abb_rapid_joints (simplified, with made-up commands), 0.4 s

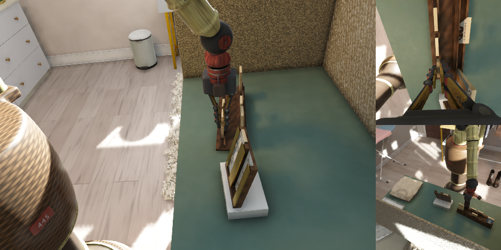R joints -48 43 33 70 -1 33 124, 472 482 64, 1 0 -100, 97 26 1, 7. Torso joints 299. Camera 691 -162 632, -36 68 -64, 92 37 -12
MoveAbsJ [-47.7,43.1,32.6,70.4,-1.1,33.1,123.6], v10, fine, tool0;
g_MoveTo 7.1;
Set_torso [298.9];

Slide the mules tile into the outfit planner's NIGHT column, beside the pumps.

MoveAbsJ [-47.1,37.1,31.5,73.7,-0.7,37.2,122.4], v200, fine, tool0;
g_MoveTo 0.2;
